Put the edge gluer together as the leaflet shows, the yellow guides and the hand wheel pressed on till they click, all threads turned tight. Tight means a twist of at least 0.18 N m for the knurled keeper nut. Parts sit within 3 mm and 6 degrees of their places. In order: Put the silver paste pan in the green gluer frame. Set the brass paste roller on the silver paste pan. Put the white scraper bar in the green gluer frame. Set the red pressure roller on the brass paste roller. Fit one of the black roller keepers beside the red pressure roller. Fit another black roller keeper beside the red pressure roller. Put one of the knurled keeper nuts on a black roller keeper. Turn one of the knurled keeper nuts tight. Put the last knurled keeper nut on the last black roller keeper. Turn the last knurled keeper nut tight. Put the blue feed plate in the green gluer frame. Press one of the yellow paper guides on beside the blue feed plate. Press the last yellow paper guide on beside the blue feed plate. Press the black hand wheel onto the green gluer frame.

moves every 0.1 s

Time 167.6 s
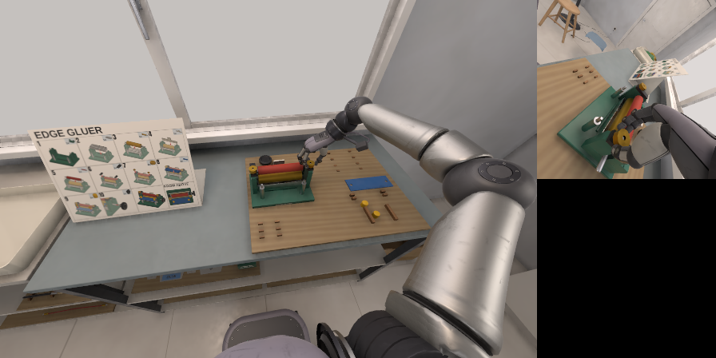C549 R536603357500600500401500488024t510523604i521556605m505562606r491536547e580553293 E492549

R499499500500449500500t502490500m500503500r500499504
R499499499500449500500t503495500i499503500m500498499r500498507
R499499499500458500500t502507501i499492500m500488500r500499507
Rt501512501i499488500m500488500
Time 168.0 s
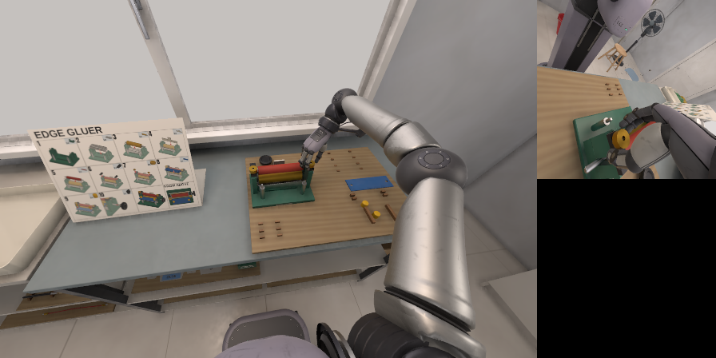C549 R536603357500600500421500438032t512517604i520560605m505562605r491534554e567556302 E492549

R499499499500488500500t500506500i500495500m500494500
Rt501511497i499495499m500495498r500500499
Rt503526490i498489496m499489494r500500497
Rt505537480i498482492m499482490
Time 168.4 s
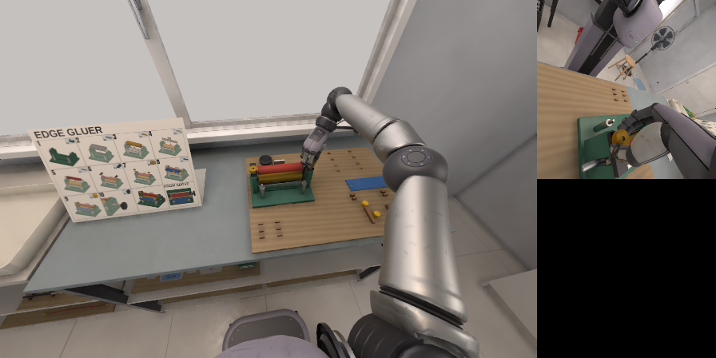C549 R536603357500600500428500430019t513524604i519554605m505556605r491534554e564557304 E492549

R500498499i498482492r500500498
R501498501t505537480i497481492m500480490r500500498
R501498501500511500500i496483493r500500498
R501498501500528500500t505536481r500500498e526496487
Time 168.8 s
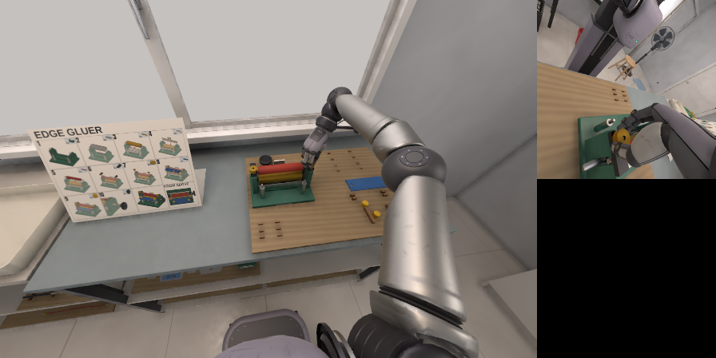C549 R536603357500600500427500431016t512525604i520553605m509556605r491534551e564557304 E492549

R501498500500544500500t505534482m495480491r500500498
R501498500501553500500t506532484i497484494m495481492r500501498
R499498501501557500500t509529487i498486495m496481492r500501498
R499498502501558500500t513527488i498488495m497482492r500501498e545492463
